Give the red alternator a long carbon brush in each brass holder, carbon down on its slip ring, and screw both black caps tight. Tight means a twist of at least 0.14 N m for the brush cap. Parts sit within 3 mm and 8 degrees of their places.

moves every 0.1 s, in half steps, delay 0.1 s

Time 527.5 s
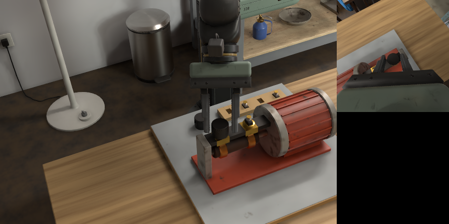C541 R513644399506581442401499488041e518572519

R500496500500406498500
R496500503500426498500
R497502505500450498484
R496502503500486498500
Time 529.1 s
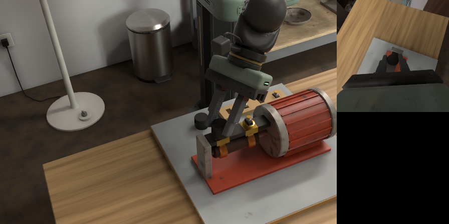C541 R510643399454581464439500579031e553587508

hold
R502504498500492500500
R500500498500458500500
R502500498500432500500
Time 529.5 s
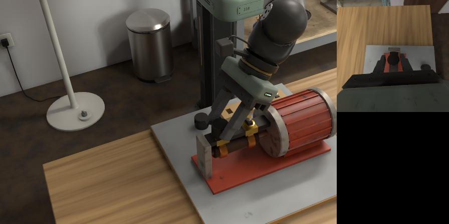C541 R510644399450581469447500585041e553587508

R504500499500418500500
R504502499500410498500
R508500499500406498500
R508498497500406500500
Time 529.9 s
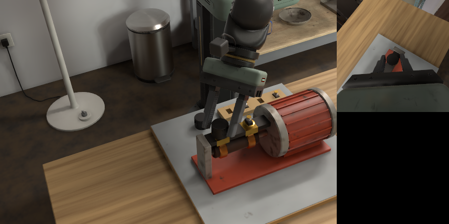C541 R511644399479581446407500536041e538569517

R508498497500406500500
R504498499500404498500
R502496500500402498500
R500496500500410498500
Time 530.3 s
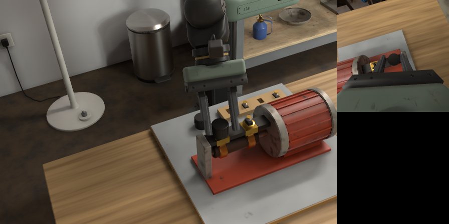C541 R513644399519581445406499466041e512578518

R498500502499430496500
R496502503499460496484
R496502503500498498500
R500502500500532500500
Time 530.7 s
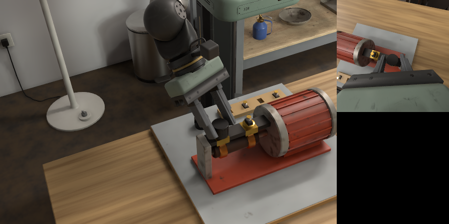C541 R513643399541581458429500430031e508591513

R495502497502562500500
R494502499502580500500
R494504499502590500500
R494506501502594500500
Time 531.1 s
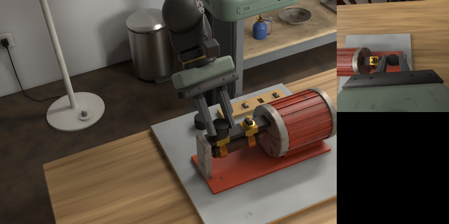C541 R513643399516581443404500472031e517572519

R494506503502594500500
R494506503502594498500
R495504505502594498500
R495504505502598498500
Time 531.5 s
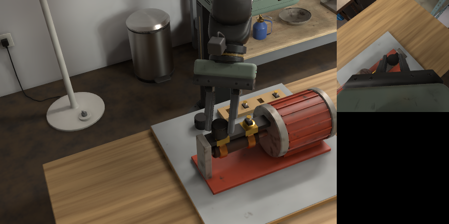C541 R511644399475581446409500542031e547573514

R497502505500596498500
R498502502500576500500
R500502502498552500500
R502502502498526500500
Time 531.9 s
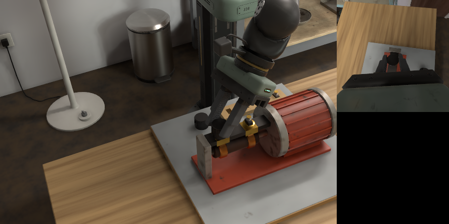C541 R510644400448581474455500589031e551594505

hold
hold
R504502497500488500510
R504502497500470500500
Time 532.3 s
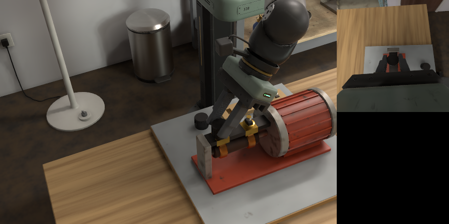C541 R510643400447581474456500590031e551594505

R503502495500444500500
R504500497500424498500
R504500499500414498500
R506502499500408500500
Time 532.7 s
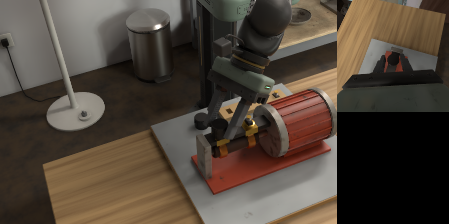C541 R511644399464581454421500561041e548574514

R508500499500406500500
R506498497500406498500
R506496497500404498500
R504496499498402498500
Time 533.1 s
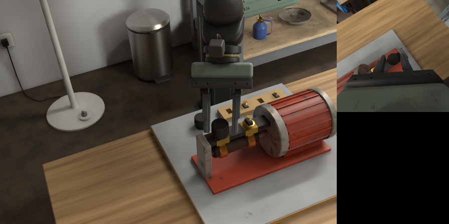C541 R512644399503581442400499494041e520571519

R502496500498402498500
R498498500500418498500
R496500503502442498484
R497502505500476498500
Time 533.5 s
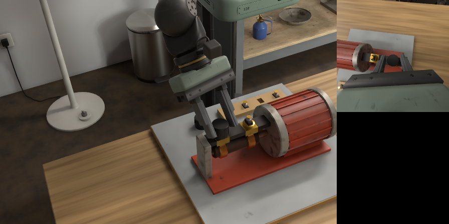C541 R513643399538581455425499434038e509592513

R496502501500512498500
R496502499500546500500
R494504499502572500494
R492504499502586498500
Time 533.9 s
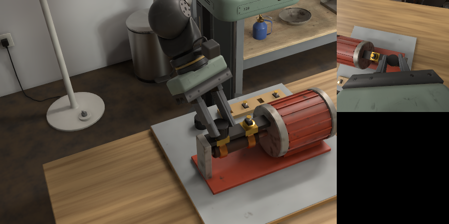C541 R513643399530581449415499448031e510579518

R492506501502592498500
R492506503504594497500
R493508505504594497500
R495506505502596498500
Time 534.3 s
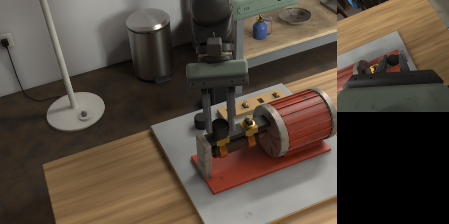C541 R512643398491580441401499514031e536569517

R495506505502598498500
R495504505501598496500
R497504505500588498500
R501502504498568500500
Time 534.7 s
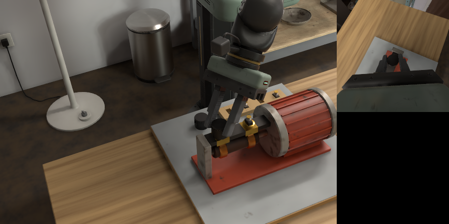C541 R510643399455581463436499576031e553587508

R502502502496536501510
R504504499498500500500
R504504497498466498500
R501498496500436498500
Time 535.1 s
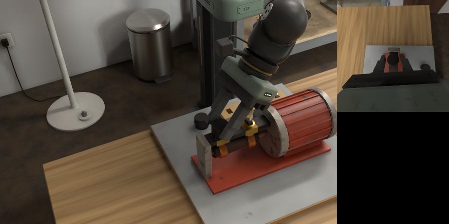C541 R510644399450581470448500586041e554588508

R502498500500420500500
R504502499500412500500
R506502499500406500500
R504500497500406500500
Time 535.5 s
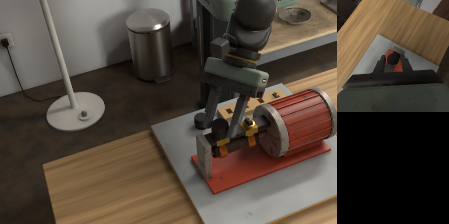C541 R511644399477581447408500540041e540570516

R506498497500406498500
R506498499500404498500
R502496500500402498500
R500498500500406498500
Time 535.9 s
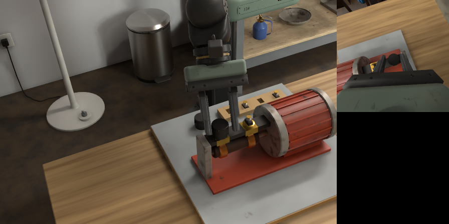C541 R513644399517581444405499469041e513577518

R496500503500426498500
R497502505500454498484
R498502502500490498500
R498504498500526498500
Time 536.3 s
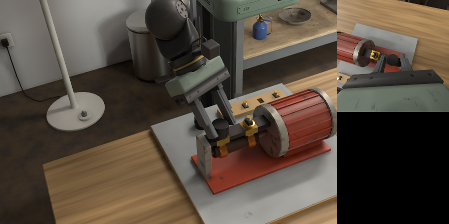C541 R513643399541581458429499430031e508591513

R495504497502558498500
R495506497502578500500
R494506499502588500500
R494508499502592500500
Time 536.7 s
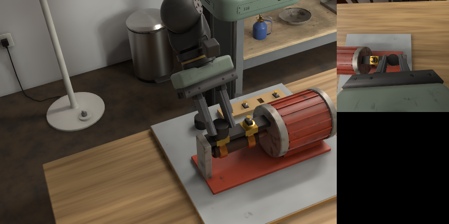C541 R513643399518581443405499469031e517572519

R494508501502594498500
R494508503502594498500
R494508503502594498500
R494506503502594498500
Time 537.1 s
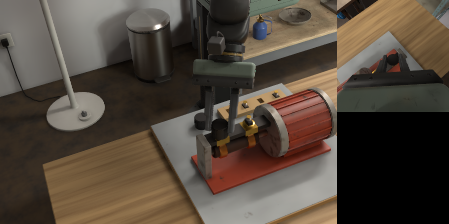C541 R511643399477580445408500539031e546572515

R494504503502594498500
R498504502500578500500
R500504502498558500510
R502504500498524500500
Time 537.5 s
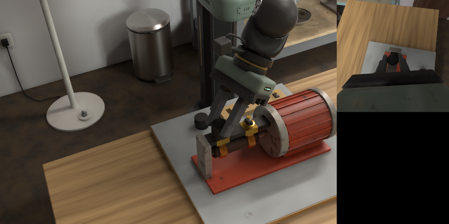C541 R510643400450581470449500586031e552593506

R502504498500488500500
R502498498500454500500
R502500498500428500500
R504502499500416500500
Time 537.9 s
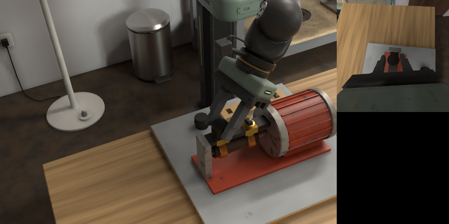C541 R510644399456581462435500576041e553581511

R506502497500410500500
R508502497500406500500
R506500499500406498500
R506496499500406498500
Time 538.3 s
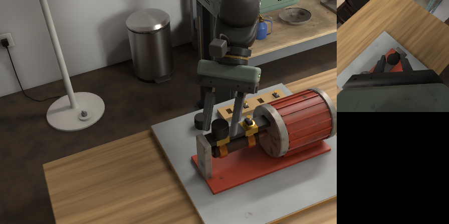C541 R512645399489581443402499518041e530569518

R504496499500404498500
R504496499500402498500
R500498500500410498500
R496502503500432498500
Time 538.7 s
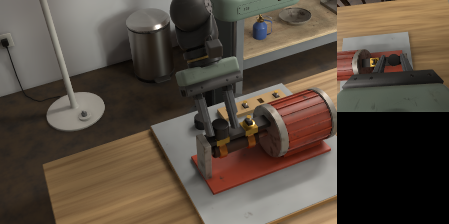C541 R513644399530581450415499448041e509584515

R496504503499466496484
R498502500500502498500
R498500498500534500500
R495500497500564500500
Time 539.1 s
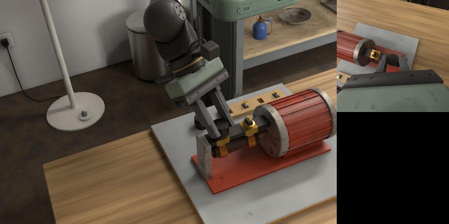C541 R513644399538581455424500435031e508587515

R494502499500582500500
R494502499502590500500
R494504501502594500500
R494504501502594498500
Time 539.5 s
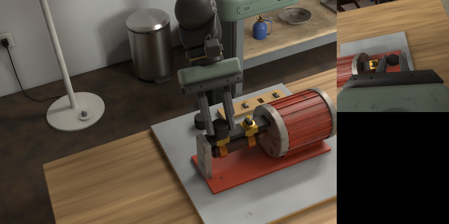C541 R512644399504581441400500492031e526569519

R494504503502594498500
R494504503502596498500
R494502503502596498500
R497500505500592498500
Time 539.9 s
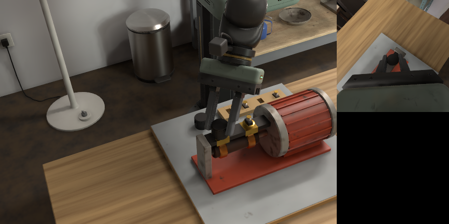C541 R511644399465581453420500560031e552579512

R498500502498574500500
R500500502498550502500
R502500500498524500500
hold
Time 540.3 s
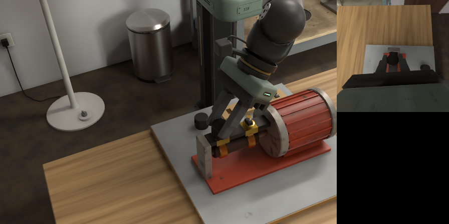C541 R510644400447581475457500590031e551597505

hold
R504500499498498500510
R504500497498486500500
R504500497500470500500
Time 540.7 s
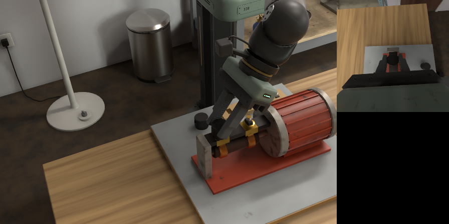C541 R510644400447581474456500590041e552594506

R502500498500446500500
R502502498500424500500
R504500499500412500500
R506502497500408500500
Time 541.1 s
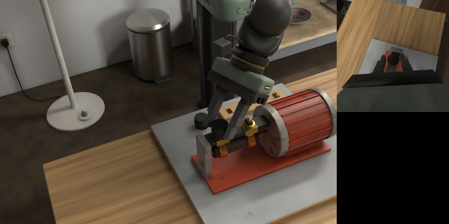C541 R511644399464581453421500561041e549574514

R506502497500406498500
R506498499500406498500
R504496499500406500500
R506496499500404498500
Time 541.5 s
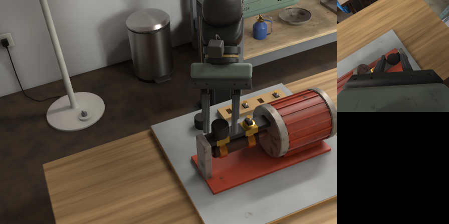C541 R512644399503581442400499494041e521571519

R502498500500402498500
R496498503500418498500
R496502503500440498484
R498502502500476498500
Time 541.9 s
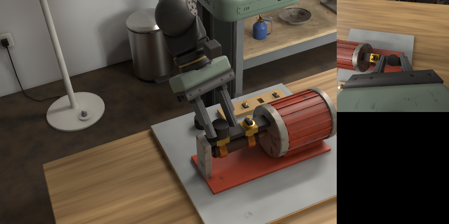C541 R513644399538581455424499435041e509591513

R498504500502512498500
R495504497502546498500
R495504497502572500500
R494506499502584500493
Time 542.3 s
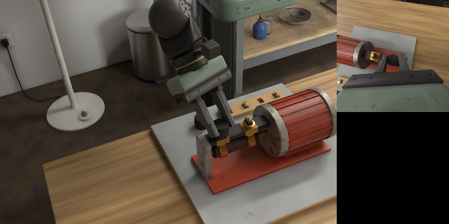C541 R513644399530581449414500448031e511579517

R494506499502590498504
R494508501502594498500
R494508503502594498500
R494508503502594498500
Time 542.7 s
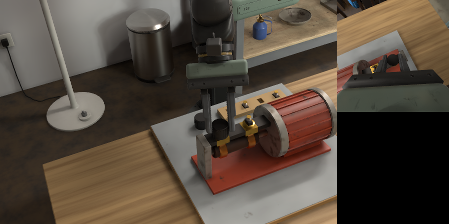C541 R512644399491580441401500515031e536569517

R495506505502596498500
R495504505502594498500
R497504505500586498500
R498504502498568500500
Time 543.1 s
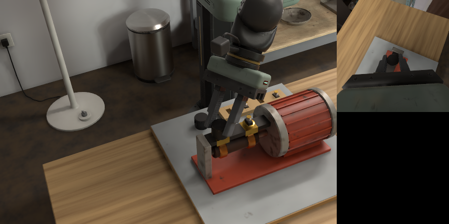C541 R510644399456581462435500576031e554586509

R502504502498538500510
R502504500498502500500
R501500496500470500500
R501498496500438500500
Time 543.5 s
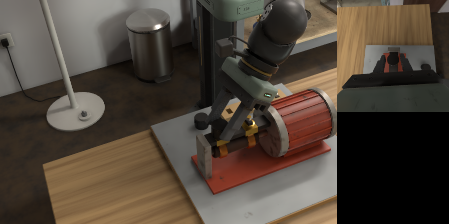C541 R510644400449581470449500586041e554589507

R502502498500420500500
R506500501500412500500
R508500499500406500500
R506500497500404498500
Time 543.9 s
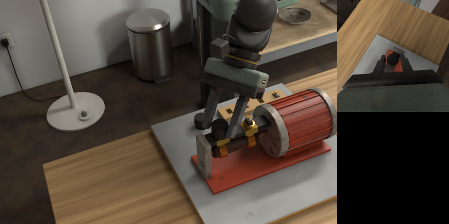C541 R511645399475581447409499542041e541570516

R506498497500406498500
R506496499500406498500
R506496499500402498500
R500496500500404498500
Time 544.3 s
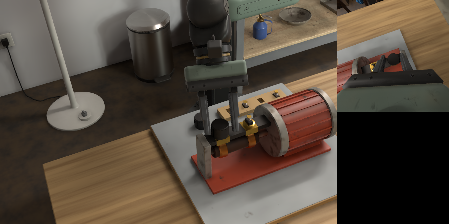C541 R513644399522581446408499462041e513576518

R498500502500424498500
R496502503500450498484
R498502502500488498500
R498502498500522498500
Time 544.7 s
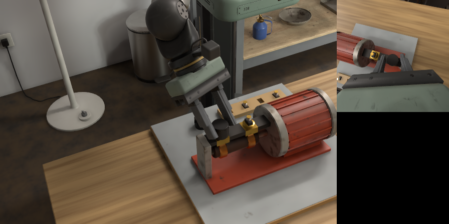C541 R513644399541581458429500430031e508592513

R495502497500554500500
R495504497502578500494
R494504499502588500500
R494506499502590500500
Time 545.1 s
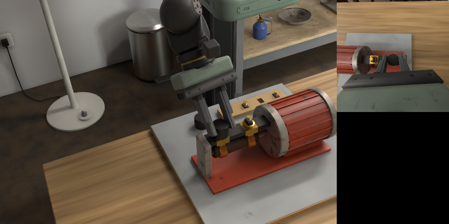C541 R513644399518581444405499468031e516573519

R494506501502594498500
R494506503502596498500
R494506503502594498500
R494504503502596498500
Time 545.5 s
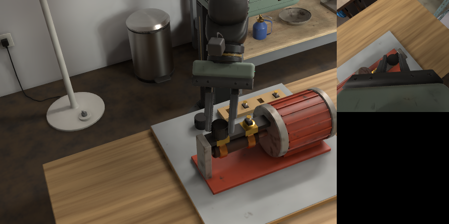C541 R511644399473581448411500545031e545572515

R494504503500598498500
R498502502498582500500
R500502502498558500510
R502502500498524500500
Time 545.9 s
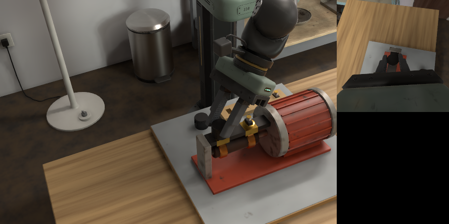C541 R510644400449581471449499586033e552593506

R500504498498490500500
R500500498498456500500
R502498498500428500500
R504500499500414500500
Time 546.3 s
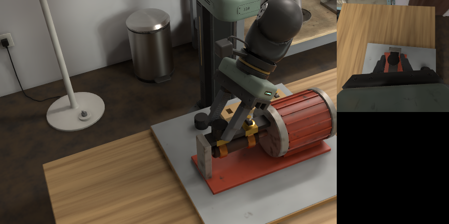C541 R510644399455581462435500576041e553581511

R506502499500410500500
R508502497500408500500
R506498497500406498500
R504496499500404498500
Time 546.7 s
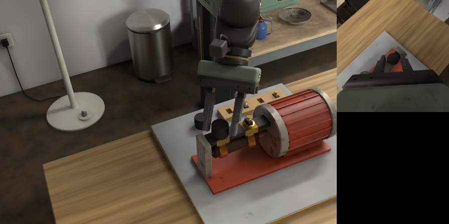C541 R512645399489581442402499518041e530569518

R504496499500404498500
R504496497500402498500
R500498500500410498500
R496500503500434498500
